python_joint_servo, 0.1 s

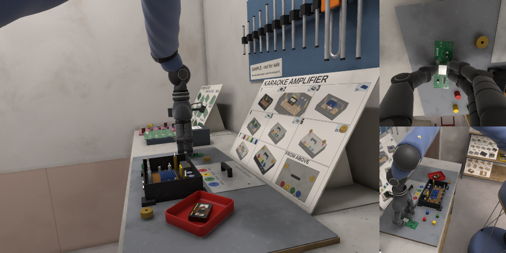R joints 120 4 -116 89 -66 29 -71, 771 133 39, 0 0 -100, -42 -91 0, 24, tips 0 -24 177, 15 23 178, -15 23 178. Torso joints 450. Base. Camera 419 -614 252, 45 88 -16, 88 -46 -7
arm.servo_j([2.086, 0.070, -2.029, 1.562, -1.156, 0.514, -1.232])
arm.gripper.move(0.024)
arm.move_thumb(0.000, -0.024, 0.177)
arm.move_index(0.015, 0.023, 0.178)
arm.move_middle(-0.015, 0.023, 0.178)
torso.move(0.450)
base.move(0.000, 0.000, 0.000)

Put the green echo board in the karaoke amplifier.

arm.servo_j([2.084, 0.070, -2.029, 1.563, -1.154, 0.511, -1.230])
arm.gripper.move(0.015)
arm.move_thumb(0.000, -0.020, 0.177)
arm.move_index(0.015, 0.018, 0.178)
arm.move_middle(-0.015, 0.018, 0.178)
